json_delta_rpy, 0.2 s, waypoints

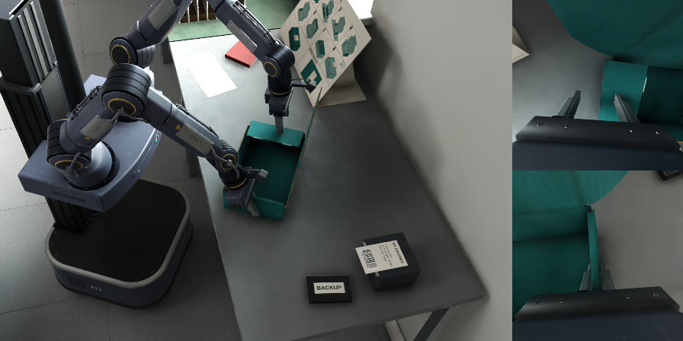R 559 -138 772, 45 1 -89, 1 -100 0, 9. L 558 145 851, 13 0 -99, 2 -100 0, 64. Base. Camera 747 -1005 2037, -14 62 -78, 96 27 4

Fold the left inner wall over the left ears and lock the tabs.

{"right": {"position": {"x": 1.9, "y": -0.2, "z": -5.9}, "rotation": {"roll": 0.0, "pitch": -1.4, "yaw": -0.1}, "grip": 0.06}, "left": {"position": {"x": 0.7, "y": -22.4, "z": -8.9}, "rotation": {"roll": 0.0, "pitch": -2.1, "yaw": 0.0}}, "base": {"forward": -0.2, "left": 0.0, "turn_left": 0.0}}
